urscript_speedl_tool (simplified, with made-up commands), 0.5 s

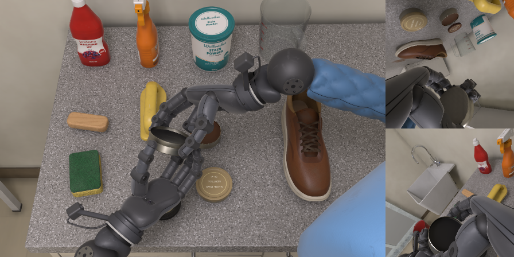R -49 672 415, -61 42 -67, -56 36 74, 64, tips 16 8 123, 27 89 125, 6 88 124, -13 41 60. L -57 680 403, 32 -75 59, -66 -62 -43, 65, tips 16 -7 123, 27 -89 125, 6 -87 125, -16 -82 121. Camera 932, -2 84 54, 100 2 0

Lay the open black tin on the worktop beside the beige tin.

right: speedl(in_tool([0.000, 0.000, 0.000, 0.00, 0.00, 0.00]), a=5)
right: rq_move(123)
right: set_thumb([0.000, 0.000, 0.000])
right: set_index([0.000, 0.000, 0.000])
right: set_middle([0.000, 0.000, 0.000])
right: set_ring([0.000, 0.002, -0.004])
left: speedl(in_tool([-0.001, 0.000, -0.019, 0.00, 0.00, 0.00]), a=5)
left: rq_move(68)
left: set_thumb([-0.005, 0.032, -0.001])
left: set_index([0.002, -0.019, -0.001])
left: set_middle([0.000, -0.018, 0.001])
left: set_ring([0.000, -0.007, 0.000])
